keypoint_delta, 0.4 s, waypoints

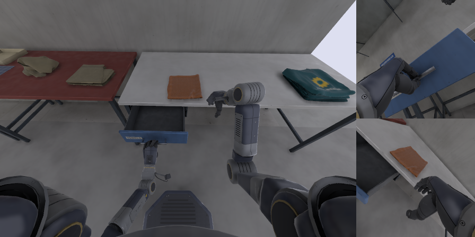R 179 441 408, -1 100 5, -18 -5 98, 66, tips 15 7 124, 21 87 125, 4 87 125, -12 88 121, -28 90 109. L -135 665 334, 2 42 91, -1 91 -42, 0, tips 15 -39 123, 22 -51 126, 7 -48 124, -13 -51 122, -28 -55 109. Base. Head 0 52. Camera 1363, 0 79 62, 100 0 0

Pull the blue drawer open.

R501499499500501495498500504i500501499m500501500r500500501l501500501 L501498472502500500502500500t506465481i497523488m499507495r502507496l501502499 B500500500 E499500
